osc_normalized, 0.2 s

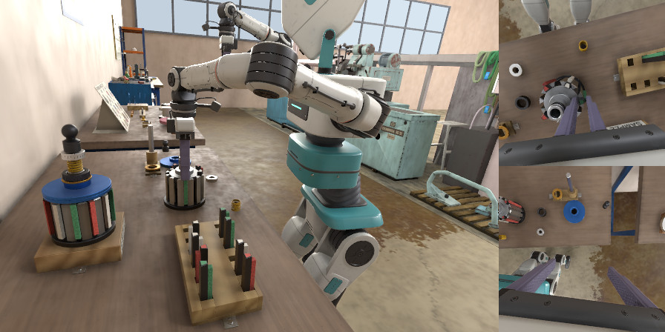R 350 -368 349, 0 0 -100, 0 -100 0, 128. L 493 114 112, 0 0 -100, -10 99 0, 22. Base. Camera 446 897 419, -16 -93 -33, -99 15 6

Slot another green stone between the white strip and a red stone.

[0.000, 0.000, 0.000, 0.000, 0.000, 0.000, -1.00, 0.001, 0.000, 0.038, 0.000, 0.000, 0.000, 0.58, 0.000, 0.000, 0.000]
